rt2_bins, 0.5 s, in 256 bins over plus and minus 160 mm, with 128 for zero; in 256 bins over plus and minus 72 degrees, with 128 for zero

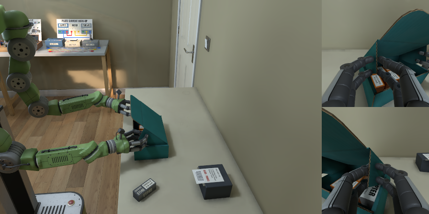R 631 -82 926, 90 42 -9, 41 -90 -12, 0, tips 19 -9 147, 18 7 146, -18 7 146, -18 -9 147. L 605 165 928, 90 -42 -9, -41 -90 12, 8, tips 18 13 147, 18 -12 146, -18 -13 147, -18 11 147. Base. Camera 599 -956 1604, 10 86 -50, 99 -11 2

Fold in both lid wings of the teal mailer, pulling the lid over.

0 128 128 128 128 128 128 254 128 128 128 128 128 128 128 128 128 128 128 128 108 157 130 128 128 128 117 128 151 128 128 105 129 128 105 129 128 150 127 128 128 128
